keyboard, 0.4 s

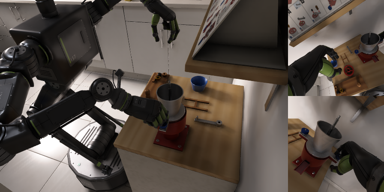R -7 521 430, 28 96 2, 94 -27 -19, 27, tips 15 17 124, 17 74 125, 7 44 74, -10 40 66, -21 39 59. L 40 363 710, -7 98 -16, -93 -1 36, 35, tips 15 -21 124, 24 -72 125, 6 -72 125, -10 -40 66, -21 -39 59. Base. Camera 686, -7 68 73, 99 10 0

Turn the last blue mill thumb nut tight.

R> a23 f1 s9 z3 index -1 1 -1 L> a1 s2 B 0 0 -0.1
